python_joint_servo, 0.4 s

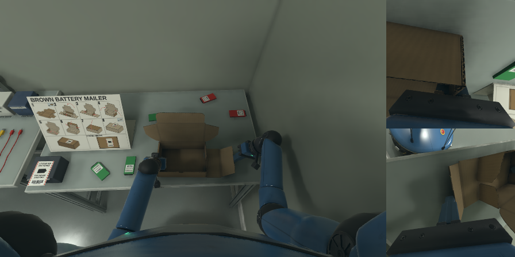R joints 15 8 78 29 -93 -14, 471 -207 45, 1 50 -86, 1 86 50, 0. L joints -10 -11 95 -7 -53 11, 471 169 29, 53 1 -85, 2 100 2, 13. Torso joints 826. Base. Head 0 57. Camera 97 -2 898, 54 0 -84, 0 -100 0
right.servo_j([0.255, 0.146, 1.358, 0.510, -1.630, -0.248])
right.gripper.move(0.000)
left.servo_j([-0.170, -0.194, 1.663, -0.123, -0.925, 0.192])
left.gripper.move(0.013)
torso.move(0.826)
base.move(0.000, 0.000, 0.000)
head.move(0.002, 1.000)

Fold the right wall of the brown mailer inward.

right.servo_j([0.167, 0.147, 1.273, 0.554, -1.528, -0.208])
right.gripper.move(0.040)
left.servo_j([-0.182, -0.187, 1.635, -0.149, -0.910, 0.215])
left.gripper.move(0.010)
head.move(0.003, 1.000)
